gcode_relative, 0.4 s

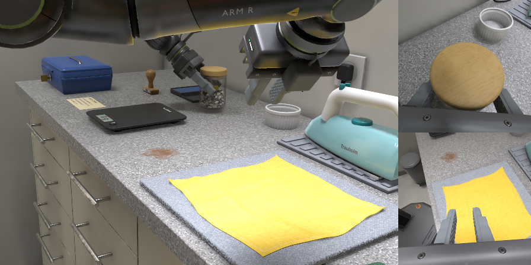R 565 110 211, -35 61 -71, 87 50 0, 24. L 375 747 69, 77 -1 -64, -1 -100 0, 74. Camera 610 -489 352, -20 93 -32, 97 23 3

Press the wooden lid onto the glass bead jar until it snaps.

T1 G91 G1 X0.0 Y-0.5 Z0.1
T2 G91 G1 X0.1 Y0.4 Z-10.8 A0.2 B0.1 C0.1 S64.2
